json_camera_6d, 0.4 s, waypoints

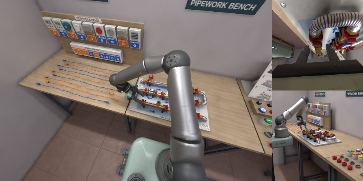R 39 57 711, 74 55 40, 28 -78 56, 49. Base. Camera 706, 0 -59 -81
{"arm": {"position": [0.039, 0.057, 0.711], "rotation": [-0.617, 0.303, 0.726, 0.275, -0.781, 0.560], "gripper": 0.049}, "base": [0.000, 0.000, 0.000]}

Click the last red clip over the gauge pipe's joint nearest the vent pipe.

{"arm": {"position": [0.062, -0.022, 0.711], "rotation": [-0.670, -0.048, 0.741, 0.504, -0.763, 0.405], "gripper": 0.052}, "base": [0.000, 0.000, 0.000]}
